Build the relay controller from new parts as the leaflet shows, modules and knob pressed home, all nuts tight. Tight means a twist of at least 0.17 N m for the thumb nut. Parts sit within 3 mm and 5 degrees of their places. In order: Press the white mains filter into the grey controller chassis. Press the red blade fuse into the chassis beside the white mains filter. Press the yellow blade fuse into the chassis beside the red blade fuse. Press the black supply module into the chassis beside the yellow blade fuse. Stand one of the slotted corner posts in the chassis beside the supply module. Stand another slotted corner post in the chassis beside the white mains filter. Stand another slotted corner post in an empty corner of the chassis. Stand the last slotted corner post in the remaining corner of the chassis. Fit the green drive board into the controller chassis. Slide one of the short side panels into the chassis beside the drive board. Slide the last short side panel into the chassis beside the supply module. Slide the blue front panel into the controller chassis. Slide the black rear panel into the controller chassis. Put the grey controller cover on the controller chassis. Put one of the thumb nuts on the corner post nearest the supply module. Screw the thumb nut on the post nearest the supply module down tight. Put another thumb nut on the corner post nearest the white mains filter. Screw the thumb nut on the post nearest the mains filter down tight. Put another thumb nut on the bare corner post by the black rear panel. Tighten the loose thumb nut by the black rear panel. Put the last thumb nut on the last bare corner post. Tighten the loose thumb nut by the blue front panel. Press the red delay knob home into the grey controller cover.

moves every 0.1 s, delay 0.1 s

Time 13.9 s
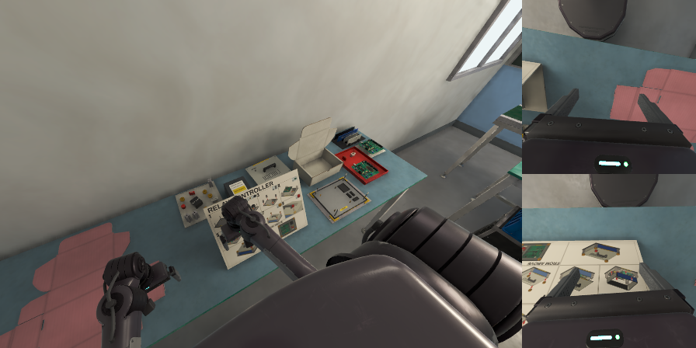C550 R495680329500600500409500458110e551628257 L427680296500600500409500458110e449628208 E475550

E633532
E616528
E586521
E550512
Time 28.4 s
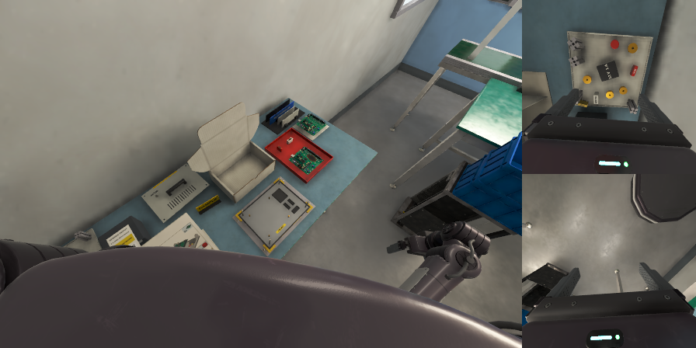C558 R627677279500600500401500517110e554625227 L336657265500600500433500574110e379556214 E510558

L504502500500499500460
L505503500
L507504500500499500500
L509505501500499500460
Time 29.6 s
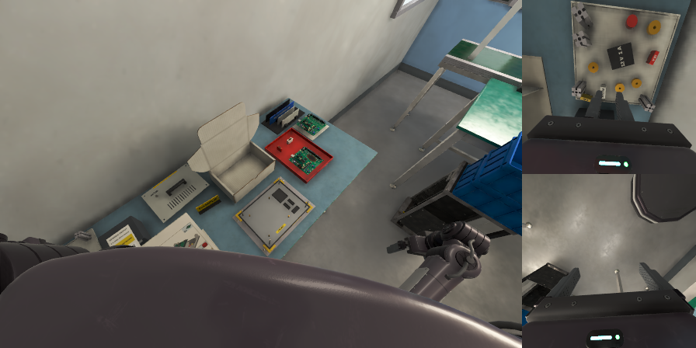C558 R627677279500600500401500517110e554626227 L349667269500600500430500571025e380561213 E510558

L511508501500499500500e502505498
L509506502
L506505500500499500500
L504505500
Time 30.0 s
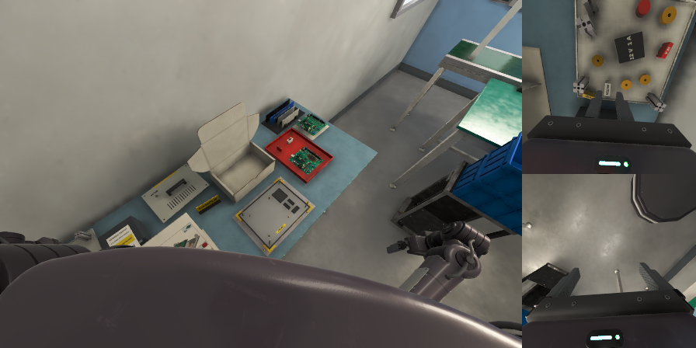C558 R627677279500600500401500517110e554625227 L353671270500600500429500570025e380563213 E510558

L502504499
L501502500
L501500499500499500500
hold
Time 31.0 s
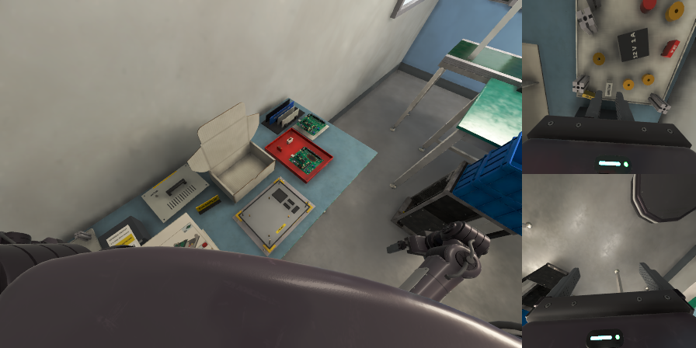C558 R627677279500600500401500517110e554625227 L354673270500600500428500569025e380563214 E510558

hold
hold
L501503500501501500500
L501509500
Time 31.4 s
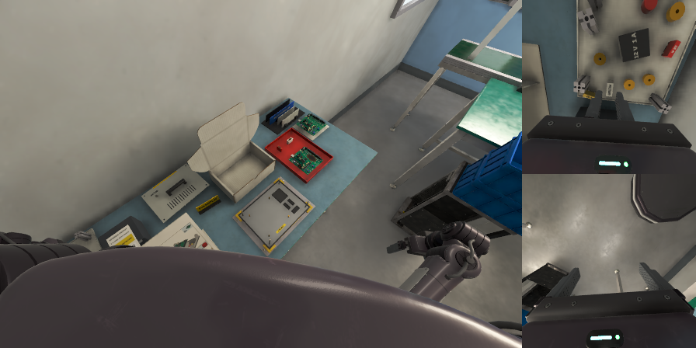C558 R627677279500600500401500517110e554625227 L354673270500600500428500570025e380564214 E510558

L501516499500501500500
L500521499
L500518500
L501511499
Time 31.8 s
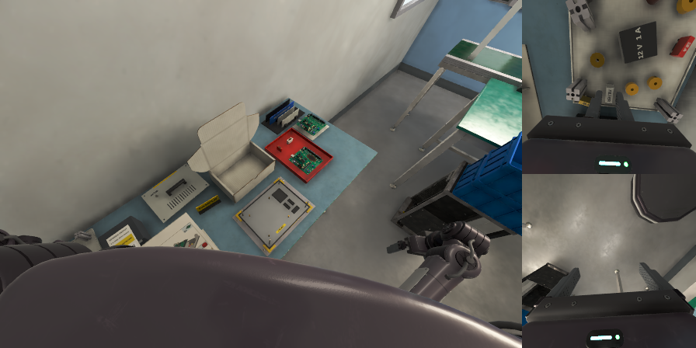C558 R627677278500600500401500517110e554625227 L354682270500600500429500570025e379566217 E510558

L501505499
hold
hold
L500499499500500501475
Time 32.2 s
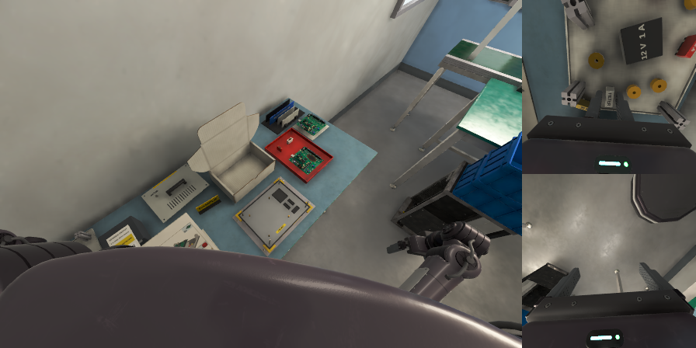C558 R627677278500600500401500517110e554625227 L354683270500600500429500570025e379567218 E510558

Le502502497
L501499499
hold
hold
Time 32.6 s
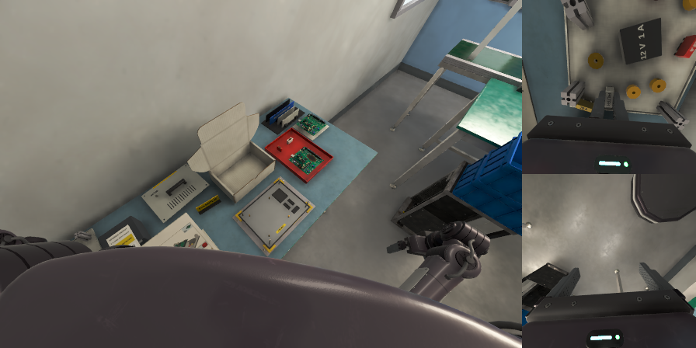C558 R627677278500600500401500517110e554625227 L354683270500600500429500570013e380568217 E510558

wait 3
L501497499
L501495499
L501491499
L501486499
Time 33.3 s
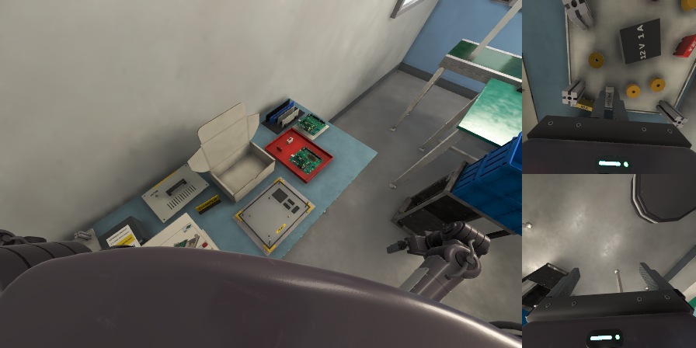C558 R627677278500600500401500517110e554625227 L354682270500600500429500570013e380567216 E510558

L501474499
L502462501e503486488
L508454506e504488488
L517452514500500499500e501486494
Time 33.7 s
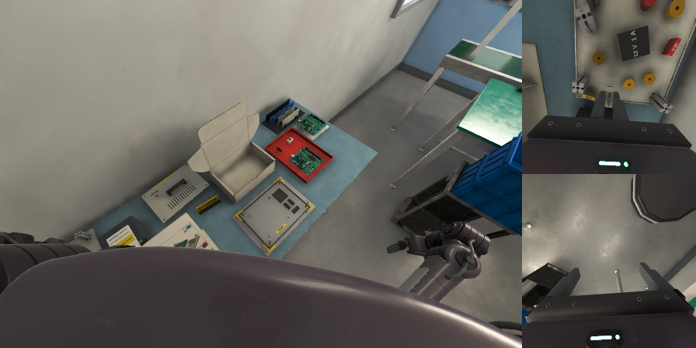C558 R627677278500600500401500517110e554625227 L355669271499600500429499570013e381561211 E510558

L528459525e494482507
L536469534e488478519
L542476539500501500500e486483528
L545480540e486487532
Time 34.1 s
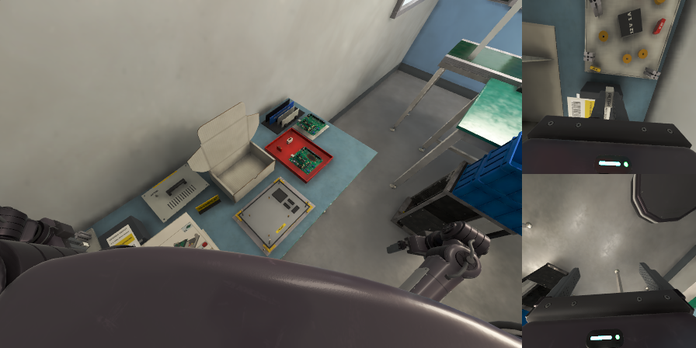C558 R627677279500600500401500517110e554626227 L367652283500600500429500570013e377553218 E510558

L545483539e486489539
Re500500500 L546486537e488491543
L549488535
L551490532
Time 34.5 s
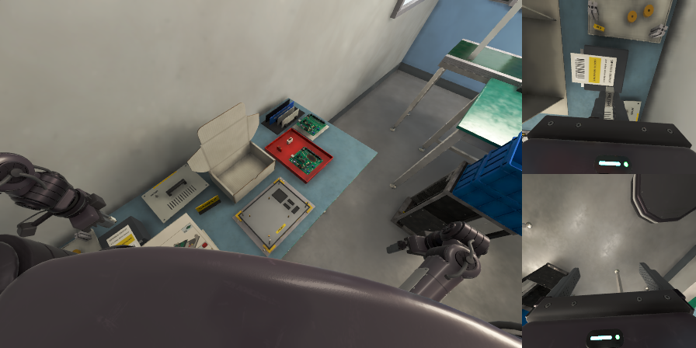C558 R627677278500600500401500517110e554626227 L387646300500600500430500571013e372550236 E510558

L553491529
L556492525
L558493520
L559494517
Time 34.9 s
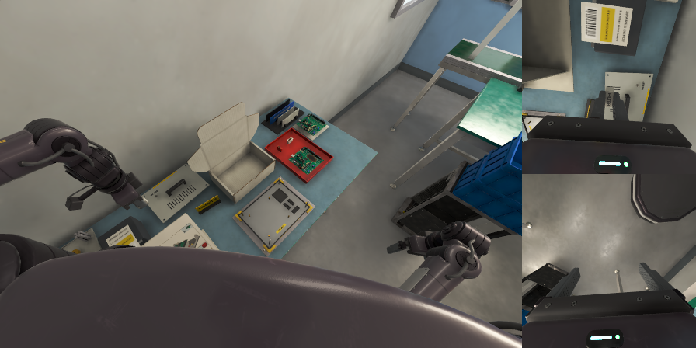C558 R627677278500600500401500517110e553625227 L411642313500600500430500571013e372551258 E510558

L560496515500501499500
L560498513e521500560
L560500510500500500500e528497560
L560501508e533497557
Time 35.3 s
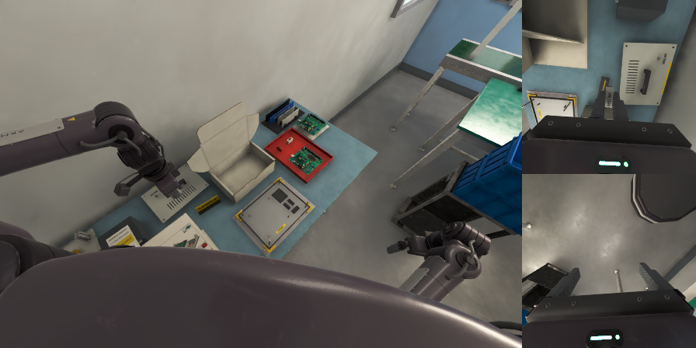C558 R627677278500600500401500517110e553625227 L438641319500600500430500572013e381551284 E510558

L562503505e540497555
Re500500500 L562504504e548490552
L561506502e553492547
R500500499 L561507501e553501539
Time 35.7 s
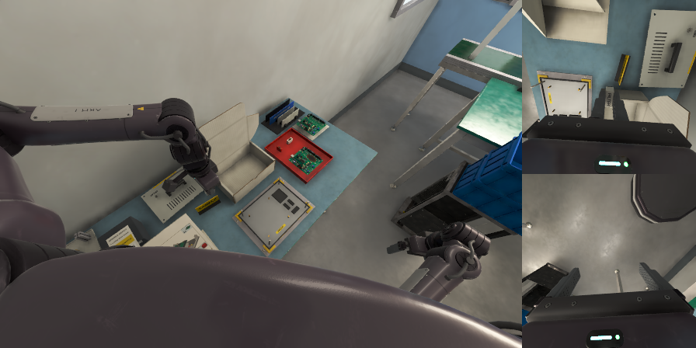C558 R627677278500600500401500517110e553625226 L464643322499600500430499571013e401549307 E510558

L561510499500501499500e557508533
L560511499e557510526
L560511498e558512520
L559513497e558514514
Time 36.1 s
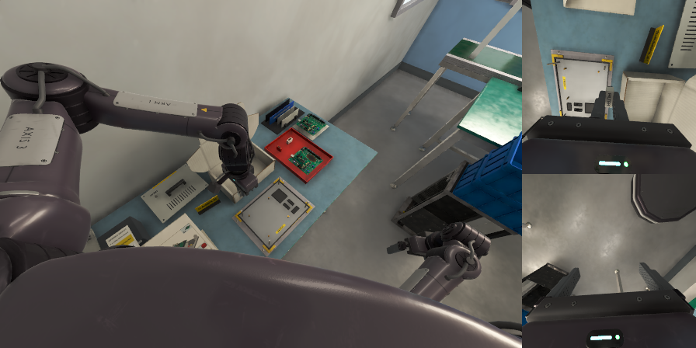C558 R627677278500600500401500517110e552625226 L491648322500600500431500572013e427553319 E510558

L559514497e561512509
L559514497
L556517497
L552521497
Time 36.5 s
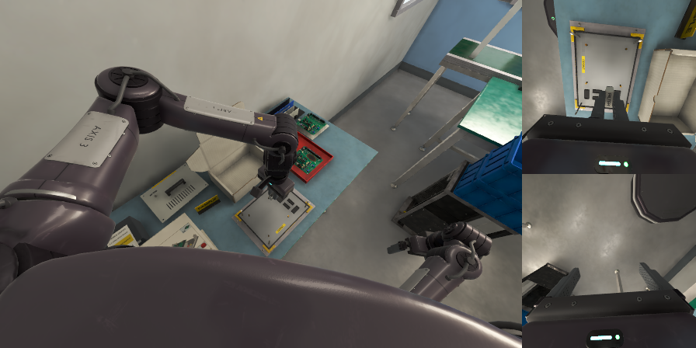C558 R627677278500600500401500517110e552625226 L518654321500600500431500572013e453558321 E510558

L539527498
L526532499
L514535499
L506534499
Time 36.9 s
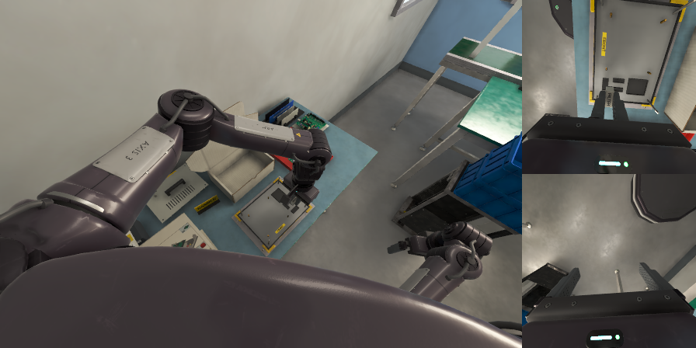C558 R626677278500600500401500517110e552625226 L534667321500600500431500572013e468567316 E510558

L501525500
L500515500
L499507499
hold
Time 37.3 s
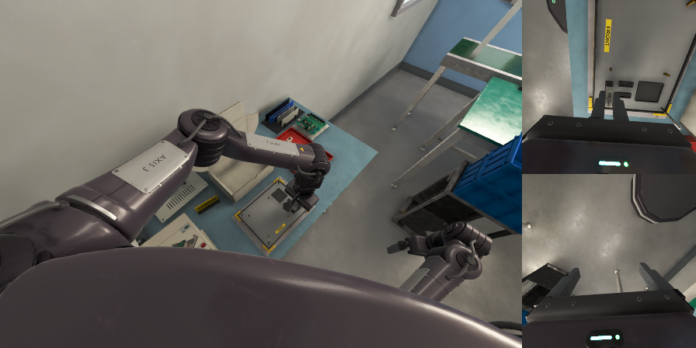C558 R627677278500600500401500517110e552625226 L535677321500600500431500572013e470572314 E510558

hold
hold
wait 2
L498499500
L497499500
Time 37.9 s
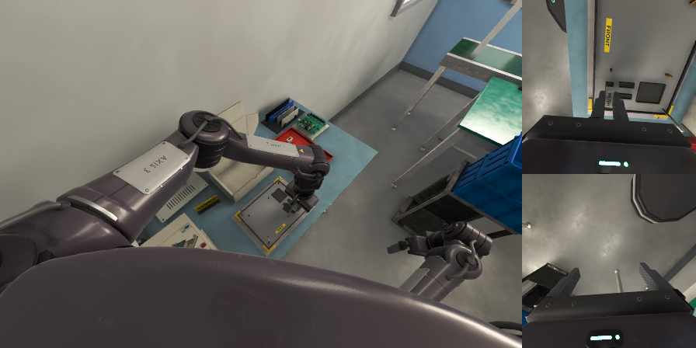C558 R627677278500600500401500517110e552625226 L535677321500600500431500572013e470572314 E510558

hold
hold
hold
L499501498500501500500
L499504497
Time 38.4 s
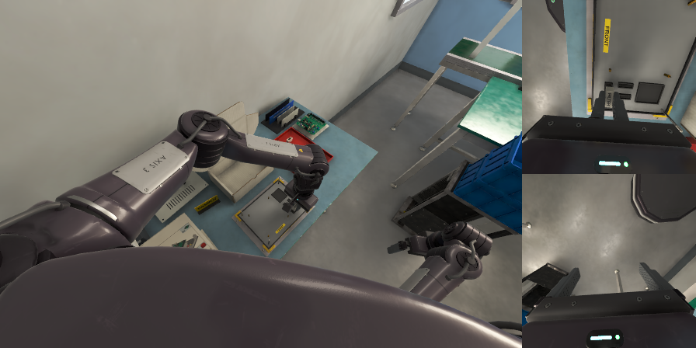C558 R627677278500600500401500517110e552625226 L535677321500600500431500572013e470572314 E510558

L499506497
L499507499
L499508499
L499508499
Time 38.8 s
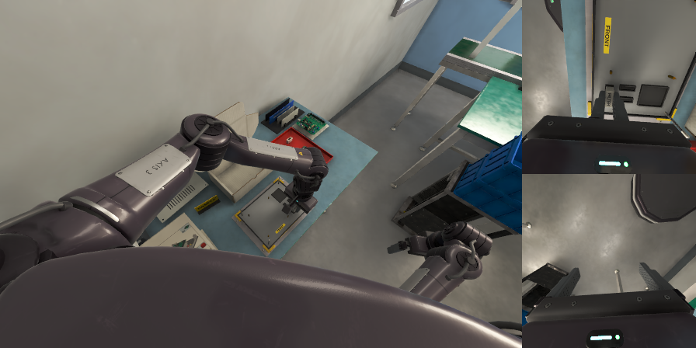C558 R627677278500600500401500517110e552625226 L535680321500600500431500573013e471574313 E510558

L499508499
L498510499
L498511499
hold
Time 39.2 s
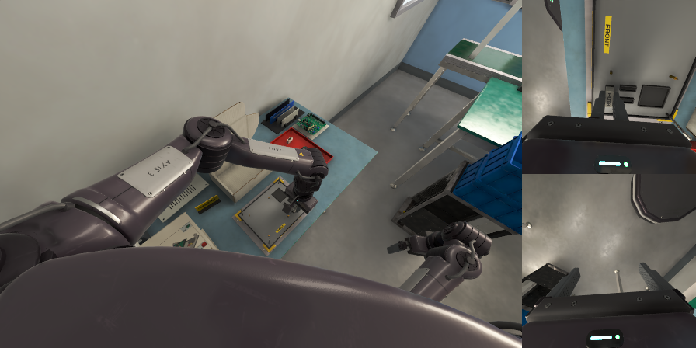C558 R627677278500600500401500517110e553626228 L535681322500600500431500573013e472575313 E510558

hold
hold
L498505499
L498500499500500500511
L498498499
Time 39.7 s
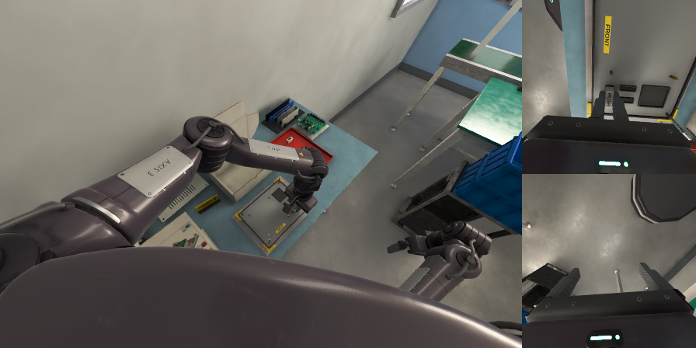C558 R627677278500600500401500517110e553626227 L535680321500600500431500573013e471574313 E510558

hold
hold
hold
L499497498
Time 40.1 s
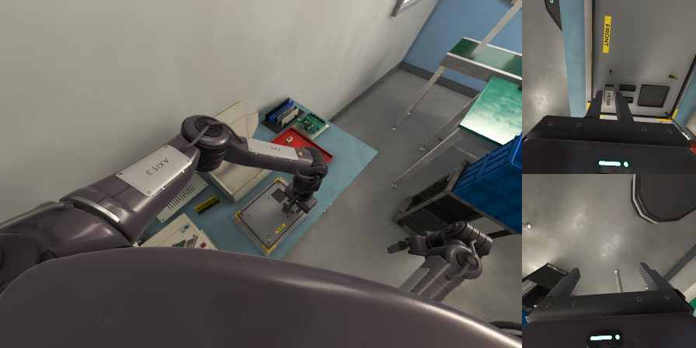C558 R627676278500600500401500517110e552625226 L535680321500600500431500573024e471574313 E510558

L499493499
L499488500
L498481500
L494469499
